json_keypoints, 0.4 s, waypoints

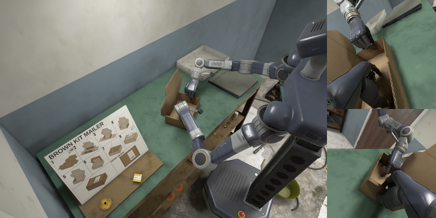R 542 -88 883, -2 14 -99, -16 98 14, 0, tips 15 37 123, 16 56 124, 6 44 66, -10 42 59, -22 41 54. L 514 60 847, 0 -1 -100, -42 91 -1, 44, tips 15 -6 124, 15 -85 125, 7 -44 73, -10 -40 65, -21 -39 58. Base. Camera 159 822 1840, 38 -56 -74, -83 -55 -1
{"right": {"points": [543.8, -104.0, 1001.8, 543.6, -97.4, 881.5, 540.4, -77.8, 884.3], "thumb": [15.2, 37.4, 123.5], "index": [16.2, 55.9, 124.0], "middle": [6.5, 44.3, 65.8], "ring": [-9.9, 41.9, 59.0], "little": [-21.8, 40.8, 53.6]}, "left": {"points": [514.0, 61.2, 966.5, 500.5, 89.2, 846.4, 527.2, 31.4, 846.7], "thumb": [14.8, -5.6, 123.9], "index": [15.1, -84.7, 124.9], "middle": [6.5, -43.9, 72.9], "ring": [-9.6, -40.2, 64.7], "little": [-21.3, -38.8, 58.4]}, "base": [0.0, 0.0, 0.000]}

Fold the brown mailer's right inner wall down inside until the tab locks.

{"right": {"points": [543.1, -97.4, 993.5, 543.4, -96.3, 873.0, 540.2, -76.7, 874.9], "thumb": [18.3, 57.5, 115.4], "index": [19.3, 39.5, 116.9], "middle": [6.5, 44.4, 63.7], "ring": [-9.9, 42.8, 56.6], "little": [-21.7, 41.8, 51.4]}, "left": {"points": [513.7, 62.5, 951.9, 499.6, 91.1, 832.0, 526.0, 33.6, 831.9], "thumb": [14.8, -7.8, 124.8], "index": [14.9, -86.2, 125.2], "middle": [6.5, -43.9, 73.0], "ring": [-9.6, -40.3, 64.9], "little": [-21.0, -38.8, 58.5]}}
